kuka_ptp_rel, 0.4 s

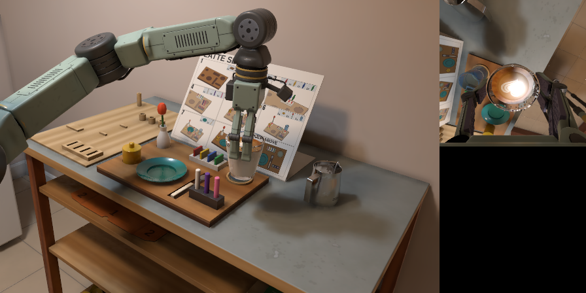R joints -10 108 76 85 73 105 -10, 663 -307 175, 0 0 -100, -94 -35 0, 82. Torso joints 577. Base. Camera -22 -711 546, 74 51 -43, 59 -81 6

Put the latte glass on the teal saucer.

PTP_REL {A1 -11.75, A2 -0.56, A3 -4.01, A4 8.54, A5 -2.06, A6 1.09, A7 2.16}
GRIP(74.9)
